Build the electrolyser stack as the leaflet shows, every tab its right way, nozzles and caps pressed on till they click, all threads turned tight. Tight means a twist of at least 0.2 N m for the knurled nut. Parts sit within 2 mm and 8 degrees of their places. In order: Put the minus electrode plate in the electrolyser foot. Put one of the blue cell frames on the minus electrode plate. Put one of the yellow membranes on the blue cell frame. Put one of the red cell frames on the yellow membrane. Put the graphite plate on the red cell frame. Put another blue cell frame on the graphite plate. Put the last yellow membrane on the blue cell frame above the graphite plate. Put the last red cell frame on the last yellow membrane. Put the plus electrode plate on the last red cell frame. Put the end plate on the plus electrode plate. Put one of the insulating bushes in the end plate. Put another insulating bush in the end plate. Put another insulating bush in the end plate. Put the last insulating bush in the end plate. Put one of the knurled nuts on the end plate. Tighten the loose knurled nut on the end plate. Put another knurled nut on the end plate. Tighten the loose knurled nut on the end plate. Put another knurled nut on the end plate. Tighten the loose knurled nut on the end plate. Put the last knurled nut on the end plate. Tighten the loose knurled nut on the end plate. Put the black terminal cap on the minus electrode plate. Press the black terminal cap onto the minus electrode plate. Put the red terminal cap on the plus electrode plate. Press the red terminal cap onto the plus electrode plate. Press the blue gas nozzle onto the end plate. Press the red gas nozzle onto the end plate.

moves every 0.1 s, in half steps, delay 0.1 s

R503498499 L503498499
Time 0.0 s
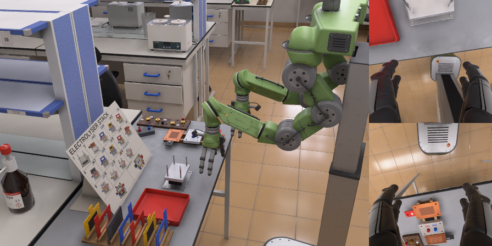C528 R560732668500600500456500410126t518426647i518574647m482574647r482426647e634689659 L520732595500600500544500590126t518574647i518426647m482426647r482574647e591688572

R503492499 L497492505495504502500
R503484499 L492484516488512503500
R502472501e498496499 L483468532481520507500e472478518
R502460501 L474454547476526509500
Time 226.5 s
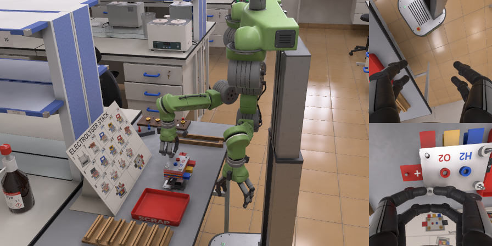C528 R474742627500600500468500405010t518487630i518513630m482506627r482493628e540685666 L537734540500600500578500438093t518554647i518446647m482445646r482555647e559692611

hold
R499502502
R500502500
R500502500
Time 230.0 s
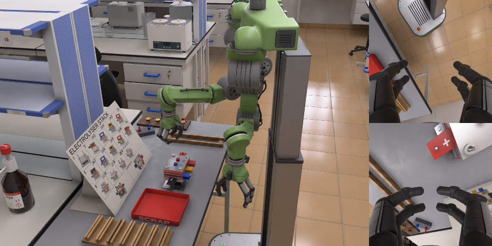C528 R476737657503598522421515441022t518481631i518519631m482519630r482482631e546680672 L538734540500600500578500438093t518554647i518446647m482445646r482555647e559691611

R511518600521562503500
R511518595519564502500e492504507
R513516592519564502500e486504507
R513514586517564501500e483500508
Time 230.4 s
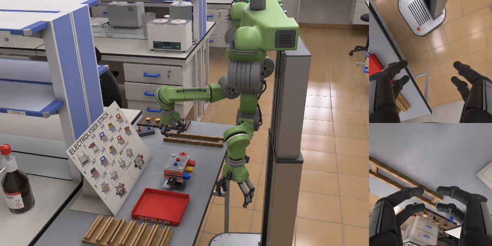C528 R478740676513594531404519480022t518481631i518519631m482519630r482482631e545680673 L537734540500600500578500438093t518554647i518446647m482445646r482555647e559691611

R513514581514566502500
R513514577514566502500
R513512572514564504500
R513510568511564505500
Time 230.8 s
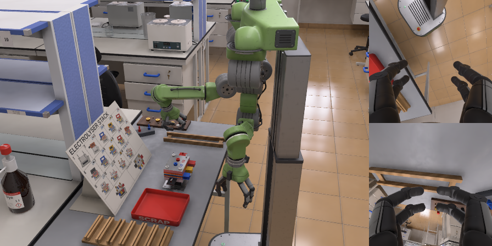C528 R481744696529591530408518534022t518481631i518519631m482519630r482482631e539679676 L537734540500600500578500438093t518554647i518446647m482445646r482555647e559691611

R512510565511566505500
R510510564511566505500
R511512562508564506500
R511512558507564510500
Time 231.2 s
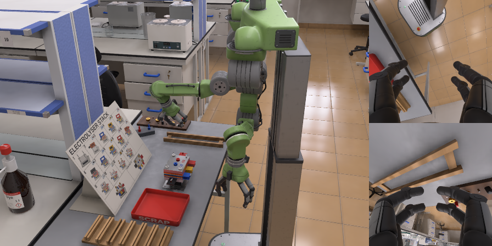C528 R484746710538590520435511575022t518481631i518519631m482519630r482482631e533677681 L537734540500600500578500438093t518554647i518446647m482445646r482555647e559691611

R510512555508564510500
R508512554508564510500
R507514552507564510500e488502530
R504514548506564511500e493502530
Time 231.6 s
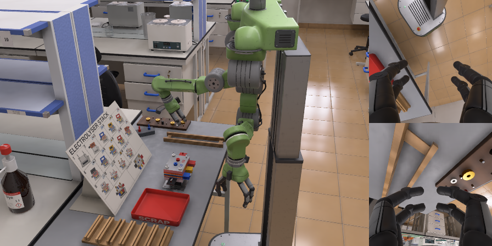C528 R485749721538592506477504597022t518481631i518519631m482519630r482482631e530676688 L537734540500600500578500438093t518554647i518446647m482445646r482555647e559691611

R503518541506562511500e496500529
R503516537506560511500e499498526
R503514528505548509500e502502519
R502508519504534506500
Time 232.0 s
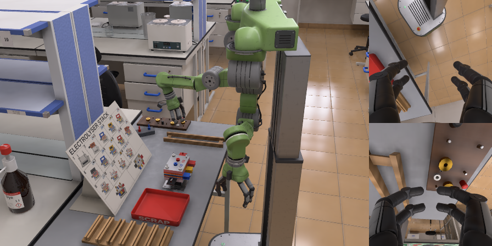C528 R486753729532594494517501599022t518481631i518519631m482519630r482482631e529676692 L537734540500600500578500438093t518554647i518446647m482445646r482555647e559691611

R503504508503516503500
hold
hold
R501498498500500500500
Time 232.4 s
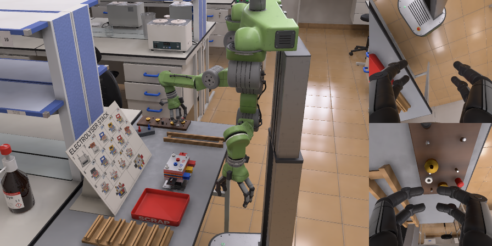C528 R486754731528595491532500595022t518481631i518519631m482519630r482482631e529677694 L537734540500600500578500438093t518554647i518446647m482445646r482555647e559691611

hold
hold
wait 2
R502498496
hold
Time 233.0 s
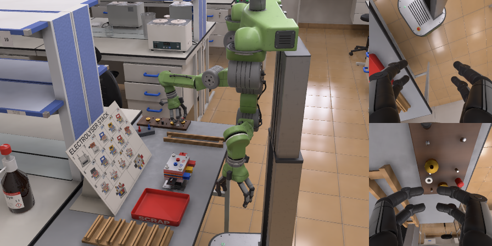C528 R486754731528595490532500595022t518481631i518519631m482519630r482482631e529676694 L537734540500600500578500438093t518554647i518446647m482445646r482555647e559691611

hold
hold
R499512497
R497524497499500502500
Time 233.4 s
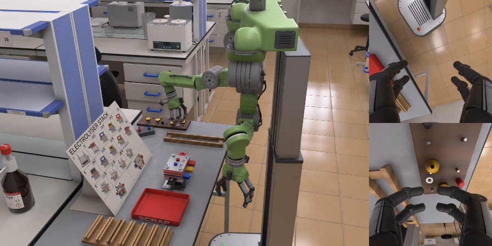C528 R485754731528595490532500595022t518481631i518519631m482519630r482482631e529676694 L537734540500600500578500438093t518554647i518446647m482445646r482555647e559691611

R499528497
R500526500
R501522498
R501518498
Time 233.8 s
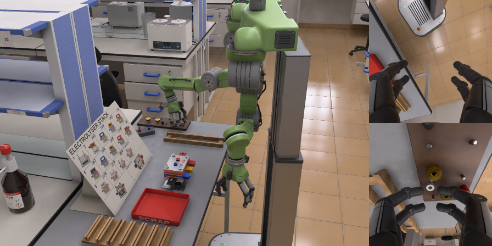C528 R485761731528595490532501595022t518481631i518519631m482519630r482482631e528679695 L537734540500600500578500438093t518554647i518446647m482445646r482555647e559691611

R501510498
R503502499502500501500
hold
hold
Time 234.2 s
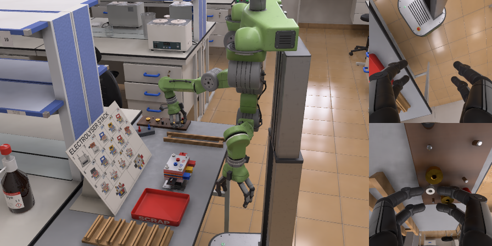C528 R485762731528596491532500595022t518481631i518519631m482518630r482482631e528680695 L537734540500600500578500438093t518554647i518446647m482445646r482555647e559691611

Rt500504500i500497500m500498501r500503500
Rt500506500i500495500m500496500r500505500
Rm500495500
Rt500504500i500495500m500495500r500505500
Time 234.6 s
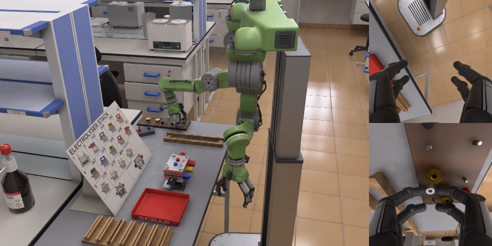C528 R485762731528596491532500595015t518485631i518516631m482516630r482485631e528680695 L537734540500600500578500438093t518554647i518446647m482445646r482555647e559691611

Rt500498500i500499500m500495500r500505500
Rt500498500m500500501r500501500
Rt500501498i500496498m500497498r500503498
Rt500505497i500492496m500494496r500506496
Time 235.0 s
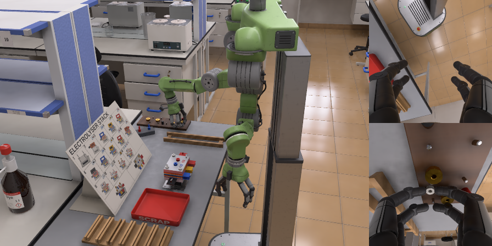C528 R485762731528596491532500595014t518485630i518515631m482512630r482489631e528680695 L537734540500600500578500438093t518554647i518446647m482445646r482555647e559691611

R501500498t500507497i500488495m500491495r500509495
Rt500505498i500491496m500494497r500506497
Rt500504499i500495498m500500501r500501500
Rt500503499i500496498m500501501r500499501
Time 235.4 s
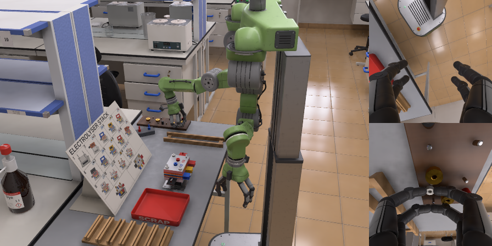C528 R485762731528596491532500595010t518486630i518513630m482507627r482494627e528680695 L537734540500600500578500438093t518554647i518446647m482445646r482555647e559691611

hold
hold
hold
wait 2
R501486498
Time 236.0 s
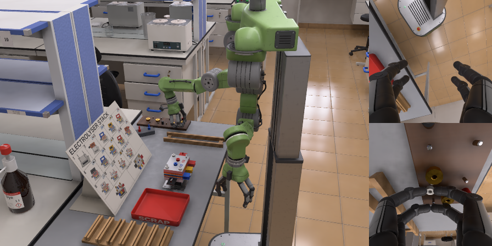C528 R485762731528596491532500595011t518487630i518513630m482508628r482493628e528680695 L537734540500600500578500438093t518554647i518446647m482445646r482555647e559691611

R501470498500498500500
R502458492499488497500
R506454483499476493500
R507458470501458489500i500495498
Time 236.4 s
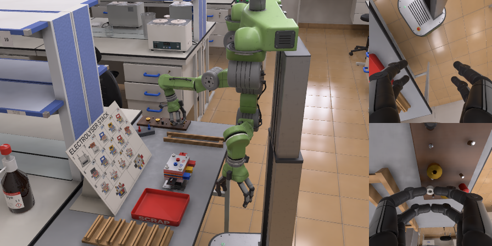C528 R485757730528595491529500596011t518487630i518513630m482508628r482493628e529678694 L537734540500600500578500438093t518554647i518446647m482445646r482555647e559691611

R507466457500444485500t500504498i500494497m500499499r500502499
R507470446498438481500t500505498i500493497m500498499r500503499
R505472441498436481500t500505497i500492496m500497498r500504498e510502465 Le500498500
R506474434497434483500t500506497i500491496m500496498r500504498
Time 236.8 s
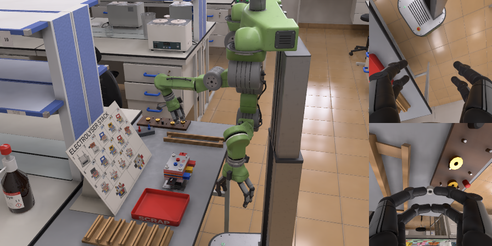C528 R486750723539592504492499600010t518487630i518513630m482507628r482493628e530676688 L537734540500600500578500438093t518554647i518446647m482445646r482555647e559691611

R506478430494434484500i500490495m500495498r500504498
R505478427493434486500m500495498
R502480424492434488500t500508496i500488494m500494497r500506497
R502480419493434492500
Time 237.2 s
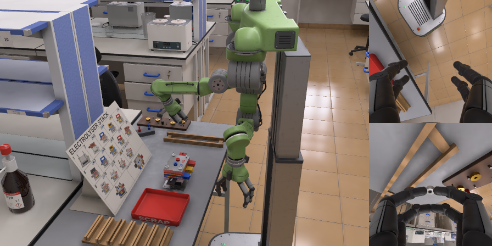C528 R487744709542588522446505584010t518487630i518513630m482507628r482494628e535676680 L537734540500600500578500438093t518554647i518446647m482445646r482555647e559691611

R502482415492434494500
R502482410489434495500
R500482410488434497500t500507496i500489495m500495498r500505498
R499484407487434499500r500504498
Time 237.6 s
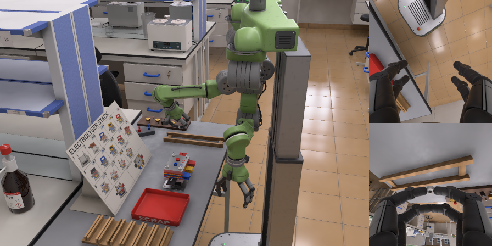C528 R487740689529588537410512542010t518487631i518513631m482507628r482494628e545675674 L537734540500600500578500438093t518554647i518446647m482445646r482555647e559691611

R500486405487432500500m500496498
R499484402488432501500t500506497i500490495m500496498
R498484400488434501500r500503498
R497486397488434503500m500497499
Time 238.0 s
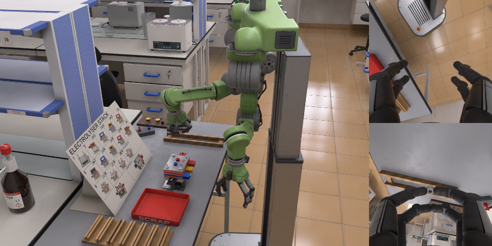C528 R486736669509591541401513492010t518487631i518513631m482506628r482494628e551675673 L538734540500600500578500438093t518554647i518446647m482445646r482555647e559691611

R497488393488434503500i500491496
R498490389488434503500r500503499
R501492388487434505500
R505496394487438505500
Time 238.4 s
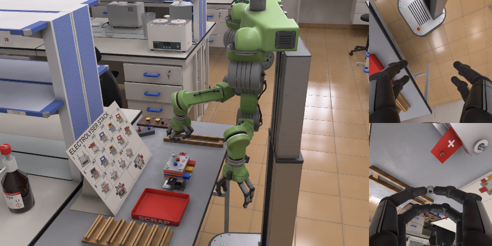C528 R485734646488594533417508446010t518487631i518513631m482507629r482494628e553678673 L538734540500600500578500438093t518554647i518446647m482445646r482555647e559691611

R510502403488444503500t500505497i500492496m500498499r500502499
R508504425488458503500
R506504450490472502500
R503504475494486499500
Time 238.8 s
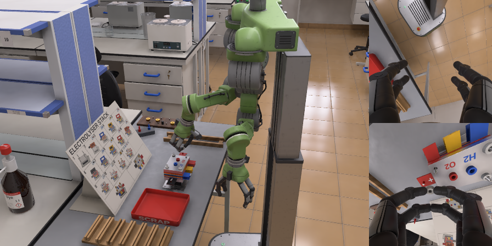C528 R486734627476595519441502419010t518487631i518513631m482507629r482494629e553680672 L538734540500600500578500438093t518554647i518446647m482445646r482555647e559691611

Ri500493496m500499499r500501499
Rt500503498i500495497m500501500r500499500
Ri500495498
hold
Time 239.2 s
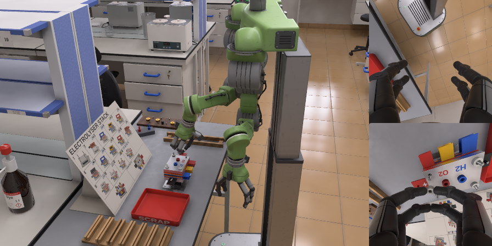C528 R486734625476596517444500417010t518487631i518513631m482507629r482493629e553680672 L537734540500600500578500438093t518554647i518446647m482445646r482555647e559691611

hold
Rm500499500r500501500
R499502502i500494497
hold
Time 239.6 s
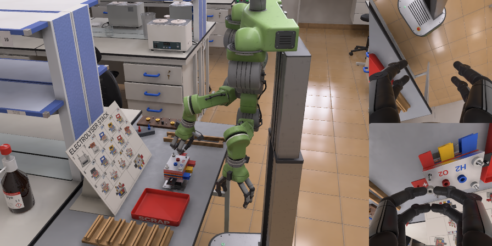C528 R486734625476596517444500417010t518487631i518513631m482508629r482493629e553680672 L538734540500600500578500438093t518554647i518446647m482445646r482555647e559691611

hold
R502498501
hold
R506502496
R515506491
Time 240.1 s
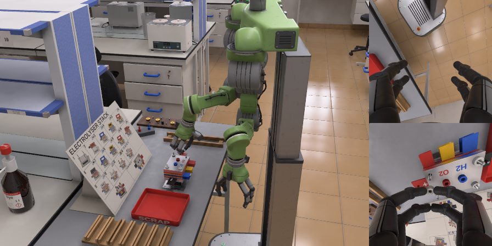C528 R486734626476596517444500417010t518487631i518513631m482508629r482493629e553680672 L538734540500600500578500438093t518554647i518446647m482445646r482555647e559691611

R518510491e505510504
R511512494e503518503 Le500502500
R506514496
R503514497
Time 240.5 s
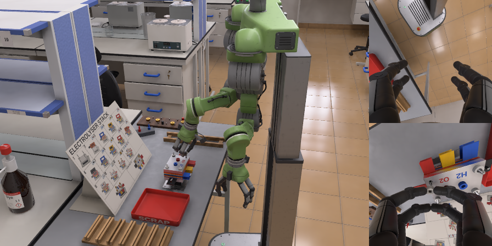C528 R489737624475596517444500417010t518487631i518513631m482508629r482493629e553682672 L538734540500600500578500438093t518554647i518446647m482445646r482555647e559691611

R502516501
R502514501
R500510500
R500506500
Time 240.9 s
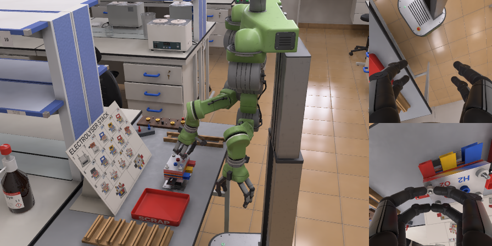C528 R489740624476596517444500417010t518487631i518513631m482508629r482493629e553683672 L537734540500600500578500438093t518554647i518446647m482445646r482555647e559691611

R500504500
hold
R502502501
R502502501
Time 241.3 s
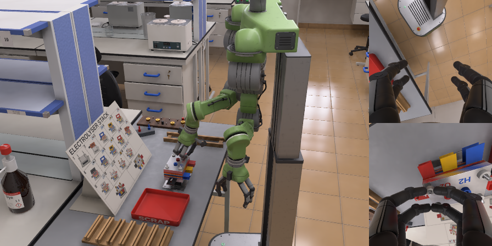C528 R489741624476596517444500417010t518487631i518513631m482508629r482493629e553684672 L538734540500600500578500438093t518554647i518446647m482445646r482555647e559691611

R502504501
R500504500
R500504500
hold
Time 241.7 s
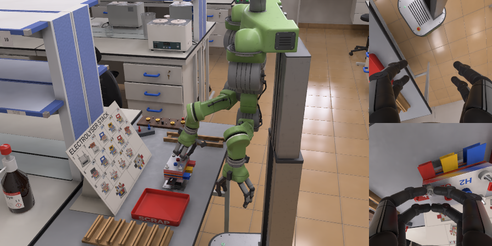C528 R489742624476596517444500417010t518487631i518513631m482508629r482493629e553684672 L537734540500600500578500438093t518554647i518446647m482445646r482555647e559691611

hold
hold
Rt500502500i500497499
Rt500501500i500499500
Rt500499500i500501500m500501500r500499500
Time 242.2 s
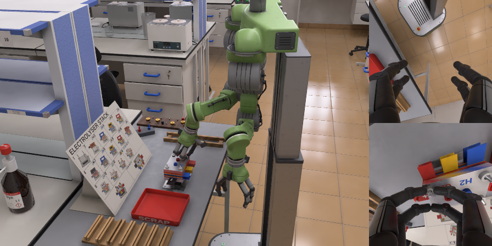C528 R489742624476596517444500417011t518487631i518513631m482508629r482493629e553684672 L538734540500600500578500438093t518554647i518446647m482445646r482555647e559691611

Rt500498499i500502500m500502500r500498500
Rt500497499i500502499m500503500r500497500
Rt500497499i500503499m500504500r500496500
Rt500496500i500505500m500508501r500491501
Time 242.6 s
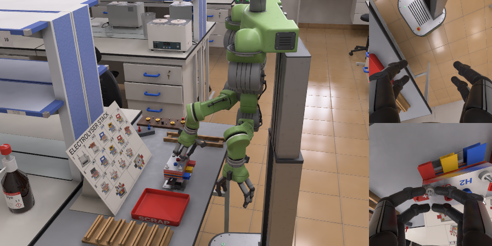C528 R489742624476596517444500417015t518484630i518515631m482510629r482491629e553684672 L538734540500600500578500438093t518554647i518446647m482445646r482555647e559691611

Rt500498500i500503500
Rm500506501
hold
R502496501
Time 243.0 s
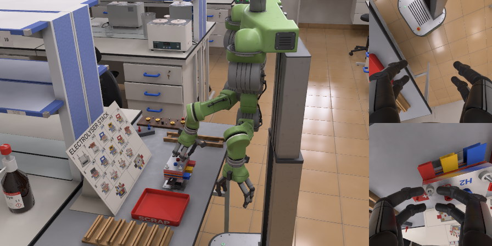C528 R489742624476596517444500417021t518482630i518519631m482517630r482483630e553684672 L538734540500600500578500438093t518554647i518446647m482445646r482555647e559691611

R502490501r500499500
R500476500
R500456500
R502448501
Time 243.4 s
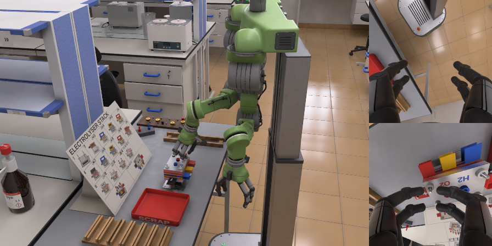C528 R489738624476596516444500417021t518482630i518519631m482518630r482482630e553683672 L538734540500600500578500438093t518554647i518446647m482445646r482555647e559691611

R502454501
R500468500
hold
hold
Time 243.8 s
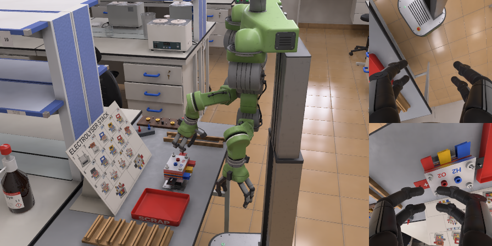C528 R489730624476596516444500417021t518482630i518519631m482518630r482482630e553680672 L538734540500600500578500438093t518554647i518446647m482445646r482555647e559691611

hold
Rm500501501r500500501
Rt500494507i500506506m500507507r500493507
Rt500478515i500523515m500524515r500477515
Rt500458516i500543516m500543516r500457516
Rt500454509i500548509m500547509r500453509
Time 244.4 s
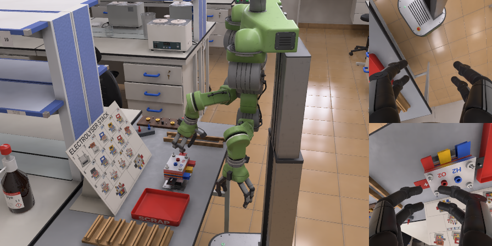C528 R489730624476596517444500417035t518474638i518526638m482526638r482474638e553680672 L538734540500600500578500438093t518554647i518446647m482445646r482555647e559691611

hold
Rt500483498i500517498m500517498r500483498
Rt500494499
hold
